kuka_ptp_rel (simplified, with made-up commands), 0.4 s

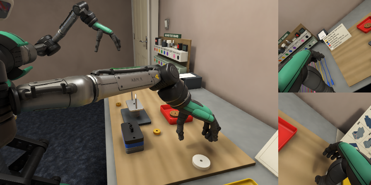R joints 111 37 -106 76 69 -55 54, 707 -197 860, 1 -1 -100, 100 -8 2, 62, tips 15 8 124, 22 85 125, 4 85 125, -12 86 122, -28 88 110. L joints 97 78 -50 116 82 -91 35, 489 325 1067, 0 0 -100, -100 0 0, 96, tips 15 12 123, 21 -106 124, 4 -106 125, -12 -107 122, -28 -104 102. Torso joints 168. Camera 472 -537 1165, 19 90 -39, 98 -22 -3

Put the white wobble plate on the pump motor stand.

R: PTP_REL {A1 -1.15, A2 7.42, A3 1.61, A4 1.49, A5 2.78, A6 2.84, A7 -9.97}
R: GRIP(62.1)
L: PTP_REL {A1 -0.03, A2 0.06, A3 0.00, A4 0.00, A5 0.03, A6 0.06, A7 -0.04}
